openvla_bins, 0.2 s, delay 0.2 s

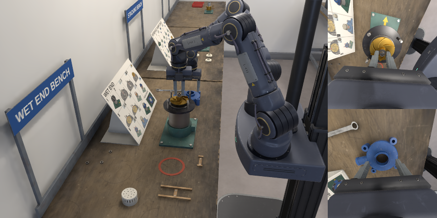R 153 -116 1736, 3 86 52, 96 12 -26, 76. L 70 -77 1392, 4 85 52, 100 1 -8, 21. Base. Camera 888, -3 -85 -52

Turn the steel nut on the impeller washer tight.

128 128 128 128 128 128 176 128 128 128 128 128 128 22 128 128 128
